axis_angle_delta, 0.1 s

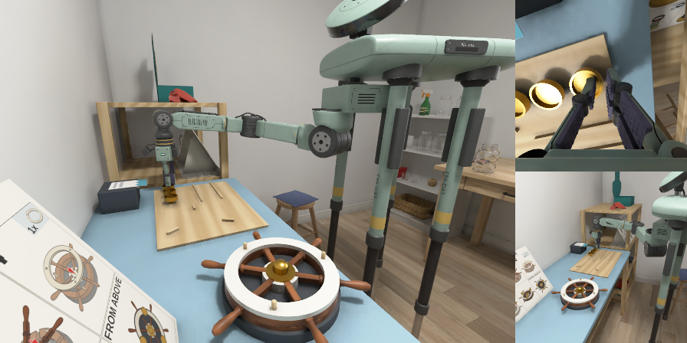R 814 -167 844, 0 0 -100, 0 -100 0, 14. Base. Camera 577 770 1144, -13 -95 -28, -99 13 0

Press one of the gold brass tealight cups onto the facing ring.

position: 0.0 0.0 0.0; rotation: 0.98 -0.21 -0.06 0.3; gripper: 0.0
base: 0.0 0.0 0.0
